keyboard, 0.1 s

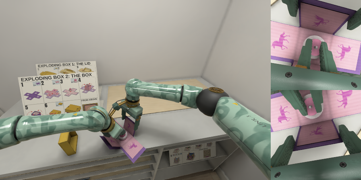R -31 456 363, -12 99 -12, -71 0 70, 86. L -71 476 326, 35 87 36, 71 0 -70, 16. Base. Camera 530, 0 56 83, 100 0 0

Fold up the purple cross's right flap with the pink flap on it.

R> a8 r2 s8 k2 j2 x6
